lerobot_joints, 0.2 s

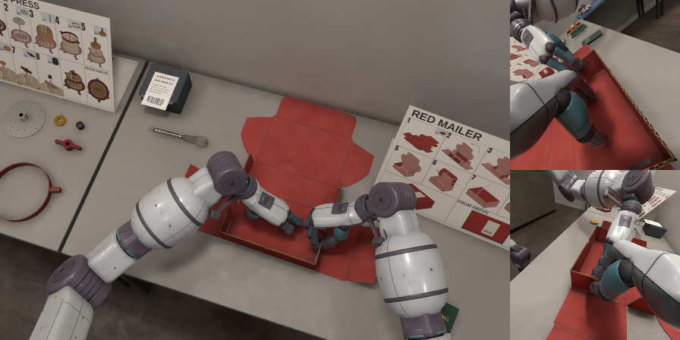R joints 73 32 -47 79 95 -92 -49, 690 -130 866, -33 1 -94, 0 100 1, 0, tips 20 50 151, 29 68 154, 6 70 154. L joints 64 23 -41 88 71 -81 -50, 707 18 822, 1 0 -100, -1 100 0, 87, tips 22 -3 153, 30 -111 154, 5 -111 154. Torso joints 472. Base. Camera 325 -127 2194, 35 16 -92, 35 -94 -3
{"right_j1.pos": 72.7, "right_j2.pos": 32.5, "right_j3.pos": -46.7, "right_j4.pos": 79.0, "right_j5.pos": 94.6, "right_j6.pos": -91.9, "right_j7.pos": -49.0, "right_grip.pos": 0, "right_thumb_x.pos": 20.4, "right_thumb_y.pos": 50.3, "right_thumb_z.pos": 150.6, "right_index_x.pos": 29.5, "right_index_y.pos": 67.9, "right_index_z.pos": 153.6, "right_middle_x.pos": 5.7, "right_middle_y.pos": 69.6, "right_middle_z.pos": 153.5, "left_j1.pos": 63.9, "left_j2.pos": 23.4, "left_j3.pos": -41.1, "left_j4.pos": 88.3, "left_j5.pos": 71.1, "left_j6.pos": -81.1, "left_j7.pos": -50.2, "left_grip.pos": 73, "left_thumb_x.pos": 21.7, "left_thumb_y.pos": -3.2, "left_thumb_z.pos": 153.3, "left_index_x.pos": 29.5, "left_index_y.pos": -110.9, "left_index_z.pos": 154.4, "left_middle_x.pos": 5.4, "left_middle_y.pos": -110.5, "left_middle_z.pos": 153.8, "t1.pos": 472.2, "forward.pos": 0.0, "left.pos": 0.0, "turn_left.pos": 0.0}

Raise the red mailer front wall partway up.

{"right_j1.pos": 72.5, "right_j2.pos": 32.4, "right_j3.pos": -47.0, "right_j4.pos": 78.8, "right_j5.pos": 94.3, "right_j6.pos": -91.8, "right_j7.pos": -49.4, "right_grip.pos": 0, "right_thumb_x.pos": 20.8, "right_thumb_y.pos": 50.2, "right_thumb_z.pos": 150.5, "right_index_x.pos": 29.4, "right_index_y.pos": 68.8, "right_index_z.pos": 153.6, "right_middle_x.pos": 5.9, "right_middle_y.pos": 70.3, "right_middle_z.pos": 153.4, "left_j1.pos": 63.3, "left_j2.pos": 23.2, "left_j3.pos": -41.3, "left_j4.pos": 86.9, "left_j5.pos": 71.1, "left_j6.pos": -80.4, "left_j7.pos": -51.7, "left_grip.pos": 72, "left_thumb_x.pos": 21.0, "left_thumb_y.pos": -5.8, "left_thumb_z.pos": 153.1, "left_index_x.pos": 30.3, "left_index_y.pos": -111.4, "left_index_z.pos": 154.6, "left_middle_x.pos": 5.4, "left_middle_y.pos": -111.1, "left_middle_z.pos": 154.3, "t1.pos": 470.6, "forward.pos": -0.1, "left.pos": 0.0, "turn_left.pos": 0.0}
